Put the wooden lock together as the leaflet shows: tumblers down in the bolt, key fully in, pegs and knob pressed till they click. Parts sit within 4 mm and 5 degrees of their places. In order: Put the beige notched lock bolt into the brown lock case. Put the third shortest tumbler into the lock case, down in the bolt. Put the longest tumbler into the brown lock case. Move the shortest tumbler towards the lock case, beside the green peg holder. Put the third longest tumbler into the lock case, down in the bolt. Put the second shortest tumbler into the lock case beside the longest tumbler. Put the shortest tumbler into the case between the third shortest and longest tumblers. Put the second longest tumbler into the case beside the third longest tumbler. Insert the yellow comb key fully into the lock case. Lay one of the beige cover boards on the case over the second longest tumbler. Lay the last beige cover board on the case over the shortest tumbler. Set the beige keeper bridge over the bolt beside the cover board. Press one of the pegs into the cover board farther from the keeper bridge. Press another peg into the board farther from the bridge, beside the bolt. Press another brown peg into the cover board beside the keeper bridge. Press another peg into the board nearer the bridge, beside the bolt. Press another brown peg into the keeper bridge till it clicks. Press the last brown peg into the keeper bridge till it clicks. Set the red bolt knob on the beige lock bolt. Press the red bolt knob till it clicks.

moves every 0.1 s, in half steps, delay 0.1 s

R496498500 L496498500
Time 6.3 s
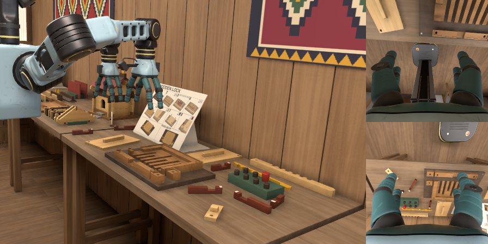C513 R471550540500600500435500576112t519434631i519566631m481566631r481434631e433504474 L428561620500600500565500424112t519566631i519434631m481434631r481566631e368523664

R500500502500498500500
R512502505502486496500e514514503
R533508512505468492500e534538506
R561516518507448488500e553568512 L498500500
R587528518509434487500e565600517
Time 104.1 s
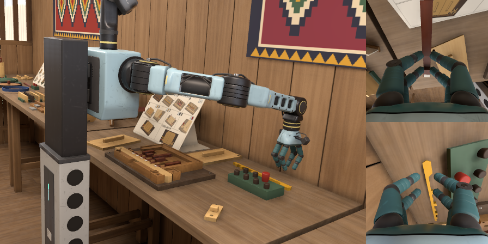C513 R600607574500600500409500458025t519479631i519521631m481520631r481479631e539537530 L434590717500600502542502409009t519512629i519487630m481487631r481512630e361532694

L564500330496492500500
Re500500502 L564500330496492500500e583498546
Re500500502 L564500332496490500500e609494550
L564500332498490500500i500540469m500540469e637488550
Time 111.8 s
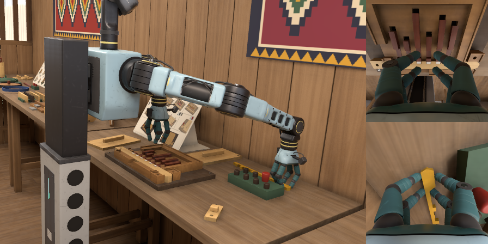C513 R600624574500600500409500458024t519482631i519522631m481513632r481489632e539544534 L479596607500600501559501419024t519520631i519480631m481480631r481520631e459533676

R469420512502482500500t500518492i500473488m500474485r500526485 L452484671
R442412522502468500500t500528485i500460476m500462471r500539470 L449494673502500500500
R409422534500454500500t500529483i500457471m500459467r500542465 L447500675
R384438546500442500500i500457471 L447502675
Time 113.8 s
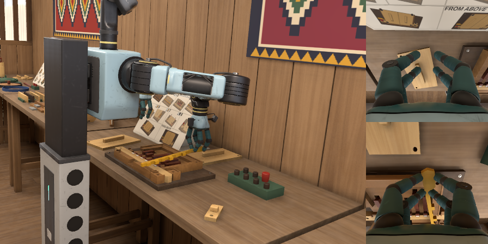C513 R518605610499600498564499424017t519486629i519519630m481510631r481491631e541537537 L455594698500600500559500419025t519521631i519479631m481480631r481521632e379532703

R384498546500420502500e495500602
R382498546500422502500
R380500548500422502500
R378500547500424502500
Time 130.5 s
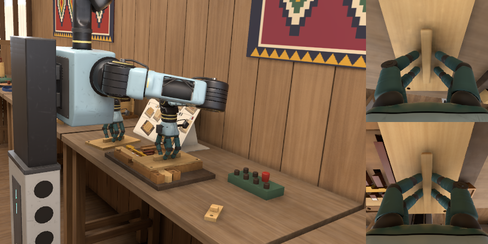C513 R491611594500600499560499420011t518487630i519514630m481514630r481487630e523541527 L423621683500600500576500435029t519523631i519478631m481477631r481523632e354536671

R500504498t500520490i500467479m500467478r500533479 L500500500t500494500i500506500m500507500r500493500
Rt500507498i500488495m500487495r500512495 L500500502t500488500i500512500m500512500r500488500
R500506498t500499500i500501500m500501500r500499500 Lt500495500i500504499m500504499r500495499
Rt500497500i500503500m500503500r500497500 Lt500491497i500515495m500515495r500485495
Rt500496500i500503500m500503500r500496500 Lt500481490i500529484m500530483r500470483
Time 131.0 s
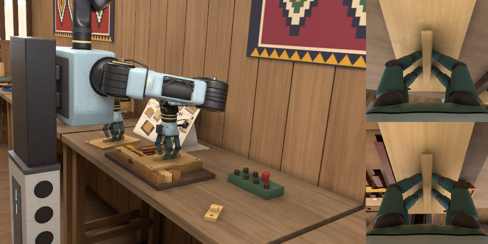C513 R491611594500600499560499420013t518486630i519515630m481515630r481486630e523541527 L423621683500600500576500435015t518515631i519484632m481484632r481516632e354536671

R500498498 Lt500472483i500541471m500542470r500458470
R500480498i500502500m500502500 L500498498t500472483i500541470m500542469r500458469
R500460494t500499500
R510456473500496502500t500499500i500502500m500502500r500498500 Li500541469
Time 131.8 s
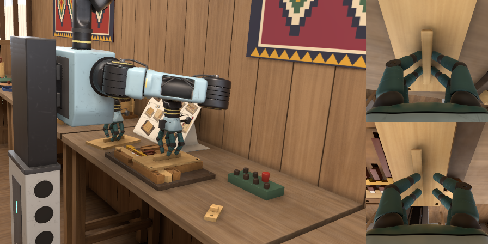C513 R494605588498600498562500422024t518480631i519520631m481519630r481480631e525538519 L423621683500600500576500435011t519513630i519486630m481486630r481513631e354536671

R570508337483468517500m500501500 L531408456500506500500
R572512333481464519500 L555412426500508500500
R572514333477462518500 L580428397500510500500
R572514333475460518500 L595452377500514500500
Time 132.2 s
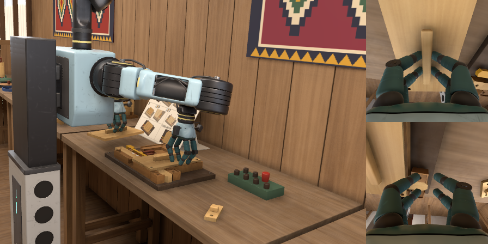C513 R505605563491599490574500433025t518479631i519521631m481521631r481479631e521537494 L428607678500600500574500433011t519513629i519486630m481486630r481513631e353534671

R572514333475460516500 L604470367500516500500e625496543
R572514333475462514500 L606484361500516500500e648494537
R570514333475464512500 L606492359500516500500
R566512340477468510500 L607496357500514500500
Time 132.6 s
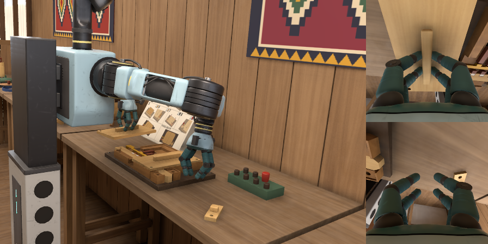C513 R517608536485596475587501451025t518479631i519521631m481521631r481479631e512536476 L444601657500600501569500427011t519513629i519486630m481486630r481513631e371534678

R559510352479474507500 L604500359498514498500
R547508383486482505500 L600502367498512498500
R532506416490488501500 L589504378498512498500
R518502451 L571508403e615510462
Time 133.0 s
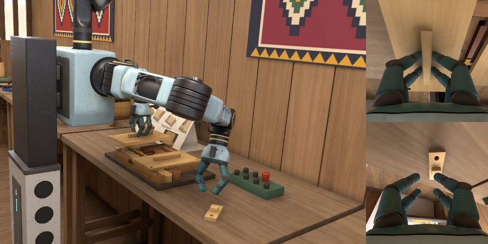C513 R527610512485592463594501465025t518479631i519521631m481521631r481479631e504535466 L461601635499600501563501422011t519513629i519486630m481486630r481513631e399535678

R508500476496496500500 L549510429e581508468
L527512460498502498500e546508479
L511512481e521508489
L502508494e506506496
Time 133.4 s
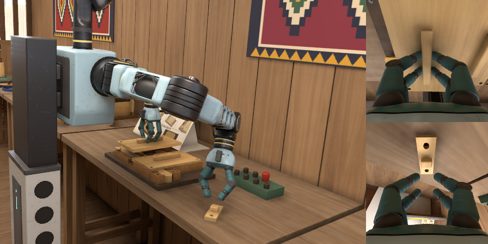C513 R530610506486591461595501468025t518479631i519521631m481521631r481479631e502534464 L471603622499600501560501420011t519513629i519486630m481486630r481513631e415536672

L500504498e504498498
Le502496500
hold
hold
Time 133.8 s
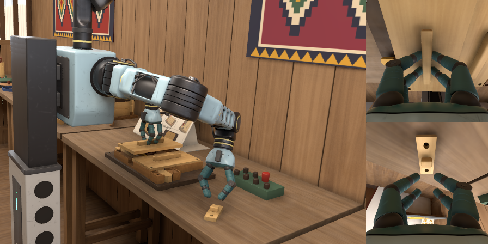C513 R530610506486591460595501468025t518479631i519521631m481521631r481479631e502534464 L472604621500600500560500420011t519513629i519486630m481486630r481513631e416537672

hold
hold
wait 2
R496498504 L496498504
hold
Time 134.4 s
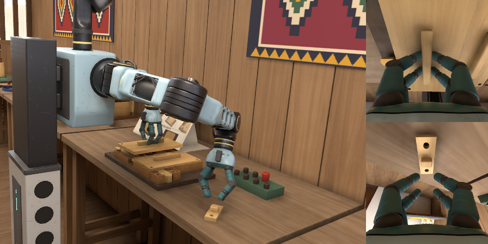C513 R530610506486591460595501468025t518479631i519521631m481521631r481479631e502535464 L472604621500600500560500420011t519513629i519486630m481486630r481513631e416537672

hold
L496498502
hold
hold
Rt500495500i500505500m500505500r500495500 L494508502495500492500
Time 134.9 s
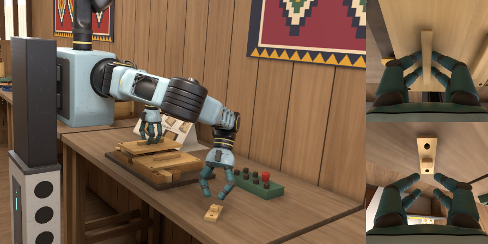C513 R529610506486591460595501468025t518479631i519521631m481521631r481479631e502535464 L472604621500600500560500420011t519513629i519486630m481486630r481513631e416537672

L492516503489500485500
Rm500504500 L490518505489500485500t500474485m500542468r500459469
L492516503
L490510501
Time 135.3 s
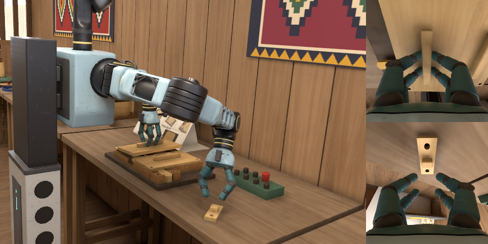C513 R529610506486591460595501468035t518475631i519525631m481525631r481475631e502535464 L471607622506600496559493420011t519513629i519486630m481486630r481513631e412538674

L488504501
L484500501
R496500500 L482500501500500502500
R496512502 L488504499502500504500
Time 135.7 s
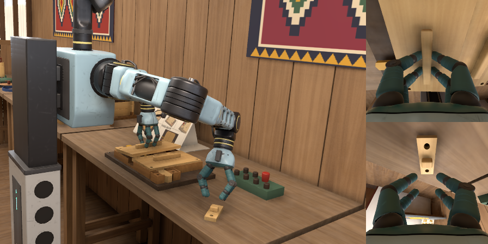C513 R530610506486591460595501468035t518474631i519526631m481526631r481474631e502535464 L470608622507600495559491420011t519513629i519486630m481486630r481513631e409539675

R496526502 L494508500505500510500
R496534502 L498514500509500513500
R496536502 L500514498509500515500
R496532502 L500512500
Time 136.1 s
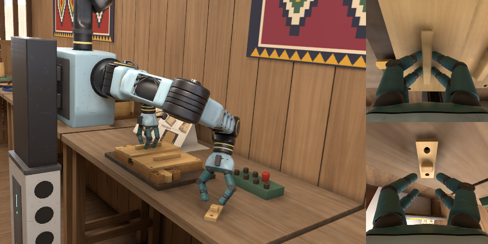C513 R529614506486591460595501468035t518474631i519526631m481526631r481474631e503536465 L470609622502600498559497420011t519514630i519487630m481487630r481514631e412539674

R496528502 L502508502504500506500
R498516502500500498500
R498508502
R498502500
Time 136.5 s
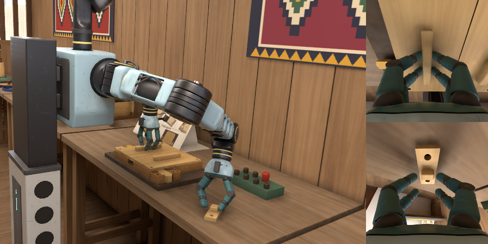C513 R529619506486591460595500468035t518474631i519526631m481526631r481474631e504536467 L470611621499600500559501420011t518514630i519487630m481487630r481514631e415540672

hold
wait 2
R498500500t500512500i500488500m500488500r500511500 L498504502t500486494i500523488m500524488r500476488
R500500498r500512500 Lt500499500i500499500m500499500r500499500
Rt500506500i500494500m500494500r500506500 Lt500502500i500498500m500498500r500502500
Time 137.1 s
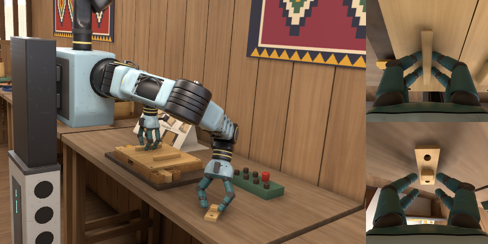C513 R529619506486591460595500468032t518476631i519524631m481524631r481476631e504537467 L470611622499600500560501420011t518514630i519486630m481486630r481514631e415540672

Rt500508496i500486495m500487495r500513495 Lt500504500i500496500m500496500r500504500
Rt500519490i500470484m500473485r500527485
Rt500526485i500461475m500465476r500535477 L498500502
Rm500473481r500526482 L498482502r500503500
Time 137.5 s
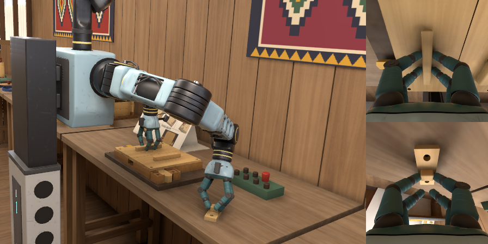C513 R530619506486591460595500468019t518483630i519518631m481507627r481492627e504537467 L470611622499600500559501420018t518517630i519483630m481483630r481516630e415540672

Rt500526486i500459473m500474482r500526482 L496458504t500501500i500498500m500498500
Rt500527485i500457470m500472480r500528480 L489434513t500499500m500498500r500502500
Rt500528485i500456469m500471479r500529479 L478422528t500501500i500498500m500498500r500502500
L458426559t500502501i500498501
